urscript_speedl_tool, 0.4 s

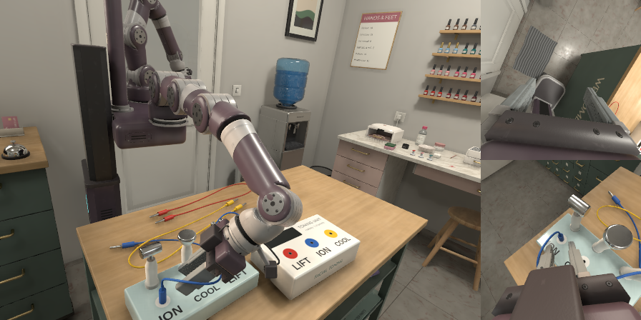R -65 391 377, -69 72 -5, -10 -3 99, 31. L -251 236 1375, 29 96 7, 82 -21 -54, 94. Base. Camera 499, 3 36 93, 100 -9 0

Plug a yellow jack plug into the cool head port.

speedl(in_tool([0.080, 0.047, -0.180, 0.27, -0.02, 0.03]), a=5) # right
rq_move(172) # right
speedl(in_tool([0.001, 0.001, 0.001, 0.00, 0.00, 0.00]), a=5) # left
rq_move(0) # left
set_base([0.000, 0.000, 0.000])
